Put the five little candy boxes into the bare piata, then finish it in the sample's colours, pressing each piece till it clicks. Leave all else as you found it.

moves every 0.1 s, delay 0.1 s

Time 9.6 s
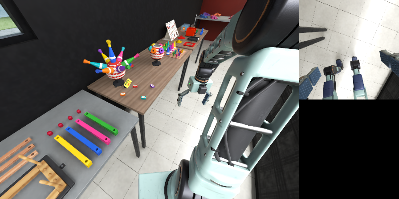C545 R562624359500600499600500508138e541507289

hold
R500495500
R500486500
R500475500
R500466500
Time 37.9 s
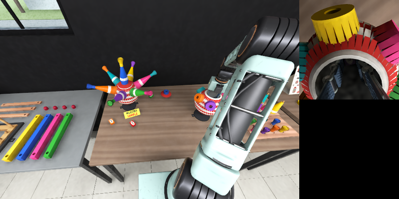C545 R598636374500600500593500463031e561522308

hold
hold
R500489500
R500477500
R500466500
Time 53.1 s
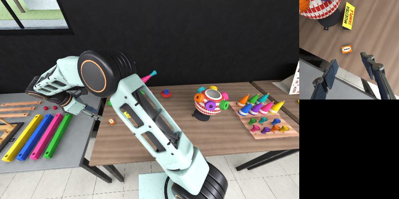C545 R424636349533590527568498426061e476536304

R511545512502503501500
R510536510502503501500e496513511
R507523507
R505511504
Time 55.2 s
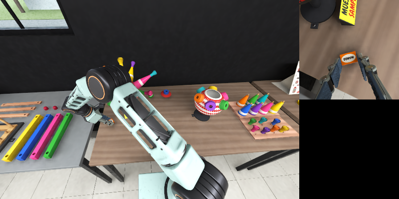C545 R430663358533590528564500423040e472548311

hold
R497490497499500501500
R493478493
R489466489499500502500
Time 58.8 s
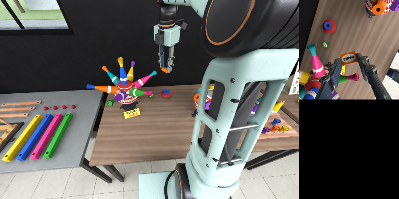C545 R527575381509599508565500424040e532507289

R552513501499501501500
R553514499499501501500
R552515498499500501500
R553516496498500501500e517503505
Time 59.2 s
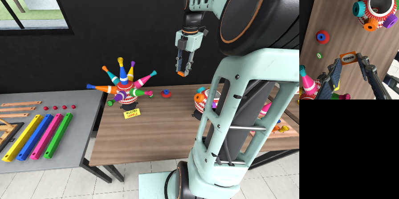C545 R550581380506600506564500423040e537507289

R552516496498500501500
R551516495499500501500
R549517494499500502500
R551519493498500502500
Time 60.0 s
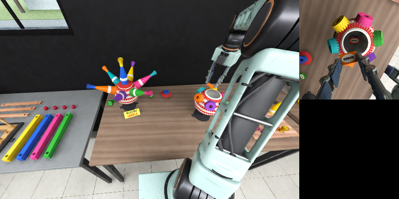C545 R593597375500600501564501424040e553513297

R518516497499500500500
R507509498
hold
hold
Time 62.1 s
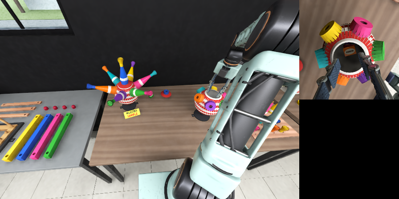C545 R596608375499600502568502427060e556515299

R472483511504484504500
R469490514504483504500
R467495514505483504500
R465501515506482504500
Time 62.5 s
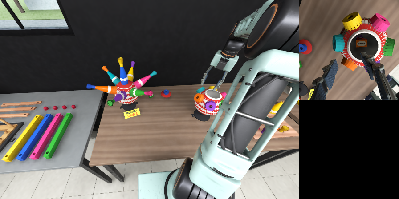C545 R582601380491599507585511449061e554513297

R466506516506483503500e501500499
R465512517506483503500
R467517516506483503500
R468521516507483503500
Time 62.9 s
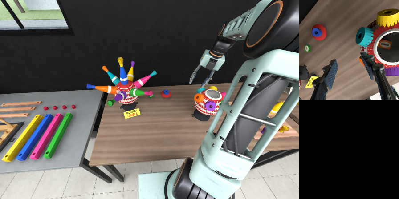C545 R569604387485598512594518471061e554514298

R469524516507483502500
R470525516508483502500
R470526517508483502500
R471528516508484501500
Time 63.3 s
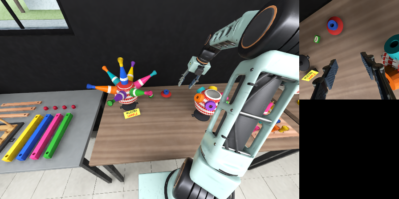C545 R554617395477596519597523503061e556517302

R471529516509484501500
R470528516509484501500
R470527516509484501500
R469526516509484500500
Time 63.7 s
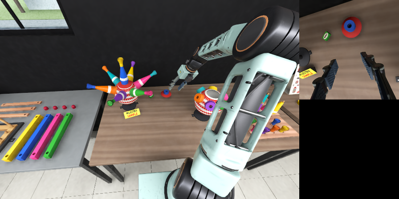C545 R542628401472593524594522526061e559522309

R469525517510484500500
R469524516510485500500
R469525516510485500500
R469524517511485500500
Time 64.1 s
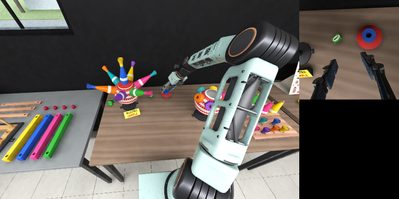C545 R526641410464589530583515554061e562530317

R471523516511485499500
R473523515511486499500
R476521514510488499500
R484517510508490499500
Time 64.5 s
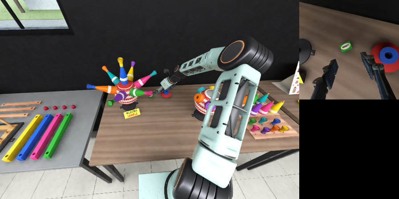C545 R516649416459585534571506570061e564540325

R489513507506493500500
R496507504503497500500
hold
hold
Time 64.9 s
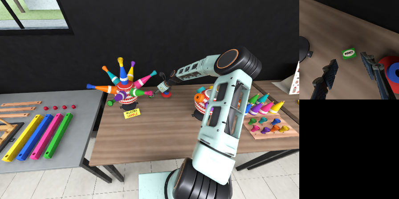C545 R512654419457582536564500577061e566544327

hold
R497506502
R494512504
R492516505
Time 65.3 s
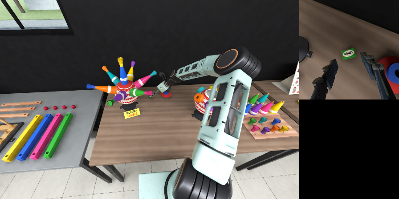C545 R510656420457582536564500577061e565546329

R492516506
R494514505
R495511504500500500477
R497506502
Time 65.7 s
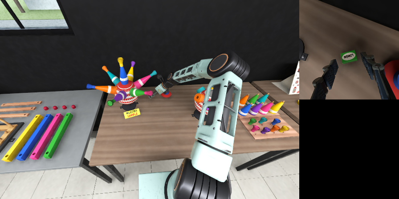C545 R508662421457582536564500577061e563551333

R498502501
R499501500
hold
hold
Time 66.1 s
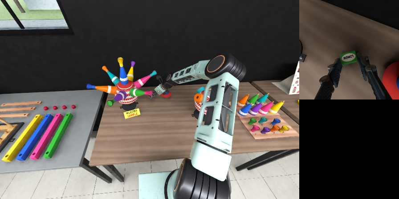C545 R507663422457582536564500577040e563551333

R505492496500500500497
R511482492
R521472488498501499500
R530469484496502498500
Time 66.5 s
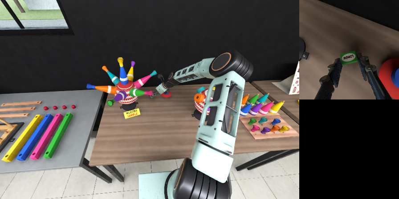C545 R512656419457583536565501576040e565545328

R536467482496502497500
R537468481495503497500
R538467481494503496500
R539467481493503496500
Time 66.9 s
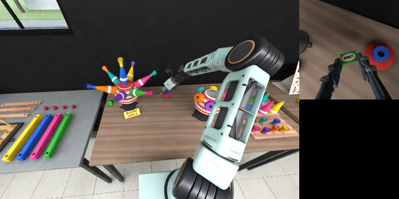C545 R528642410463587532568502573040e567532317

R538467482493504496500
R538467482493504495500
R537465482493504495500
R536465483493505495500
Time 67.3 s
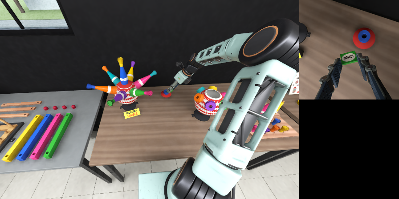C545 R544627402471592525573505569040e565523307

R537466482493505495500
R538465482492505494500
R538468481492505494500
R539470480493505494500
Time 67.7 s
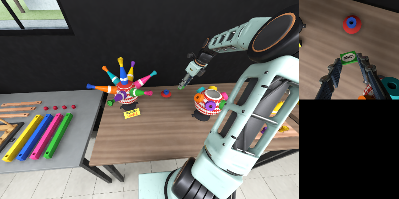C545 R561612394480597516578505562040e562518300

R541474479493505494500
R543476478493505493500
R545480477493505493500
R544484477494505494500
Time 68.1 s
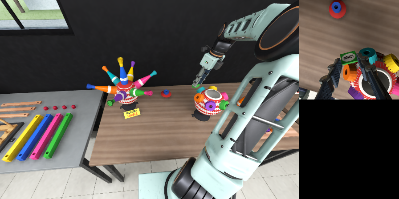C545 R582600382492599507584503554040e561515296

R544489477494505494500
R541495478495505494500
R528505485496503496500
R516510491497502497500
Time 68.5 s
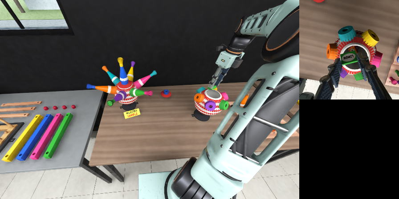C545 R596599375498600501587501549040e563516295

R507509496
R502503499
hold
hold
R501510500
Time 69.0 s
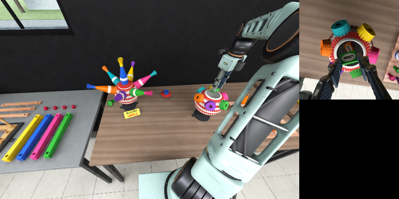C545 R598601374500600500588500548040e563516295

R502521500
R501527500e508505502
R500528501
R500526500
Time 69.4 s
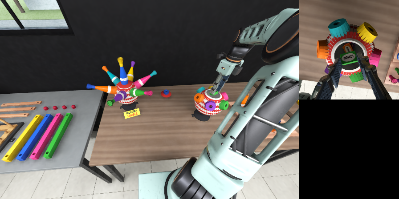C545 R598612374500600500588501548040e566518297

R500520500500500500504
R500511500
hold
hold
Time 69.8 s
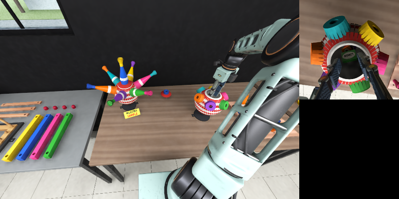C545 R598618374499600500588501548044e567519298

hold
hold
R500490500
R499479501
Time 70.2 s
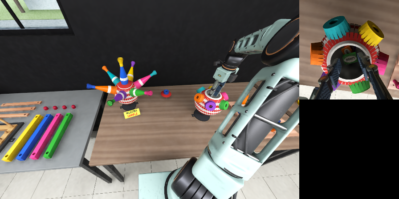C545 R598616374499600500588501548044e567519297

R494471507
R487470516500499500522
R477480527
R470491534
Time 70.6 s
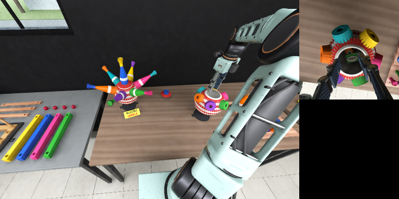C545 R593604381500600500587500549056e564519300

R465499537
R464505536500499500500
R463514532
R463523527501499500500
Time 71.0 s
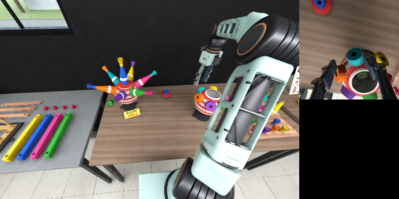C545 R575608397500600499587501550066e560525312

R465529522501499500500
R465533521
R468532523501499500500
R468530525
